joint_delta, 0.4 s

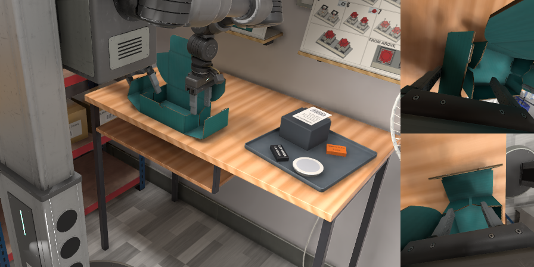R joints 78 5 -112 87 -67 -12 81, 469 -49 877, 3 0 -100, -100 -3 -3, 62. L joints 61 44 -97 107 -42 -23 -41, 453 185 862, 18 -37 -91, -2 -93 38, 110. Torso joints 860. Base. Camera -614 -887 1584, 68 52 -51, 63 -77 5

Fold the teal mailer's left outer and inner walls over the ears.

R487497492484511501484501 L473532534539594477468493 T499 B500500500
